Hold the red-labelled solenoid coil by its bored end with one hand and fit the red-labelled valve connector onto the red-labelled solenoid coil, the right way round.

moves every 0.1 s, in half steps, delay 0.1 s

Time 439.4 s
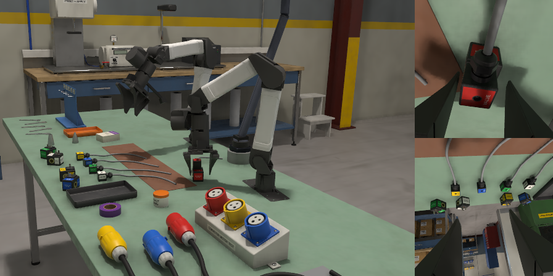C515 R426586673451575454568500427064 L495625612503599485600499508062

L491520493
hold
hold
L501512492498500498460
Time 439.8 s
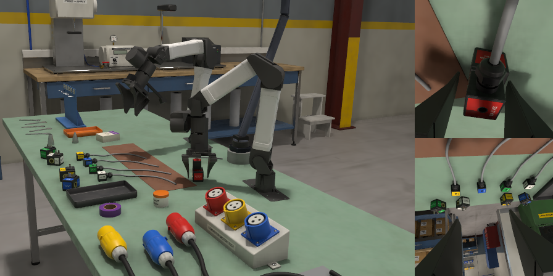C515 R426586673451575454568500427064 L493627613499599486600502506062

L503512491498500498460
L505512491498500498460
L505512491498500498490
L503506493498500498490
L498474498502502500490
L489436504507502503500
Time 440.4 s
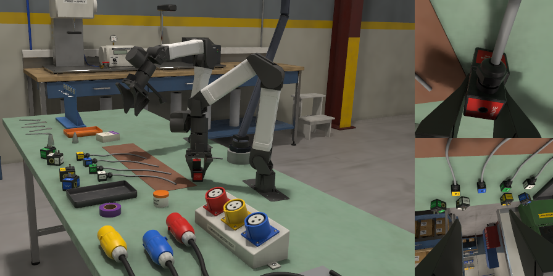C515 R426586673451575455568500427064 L493627613499599486600502506036

L482392499509504505500
L469350495
L457332483511506506500
L458336467508508499500
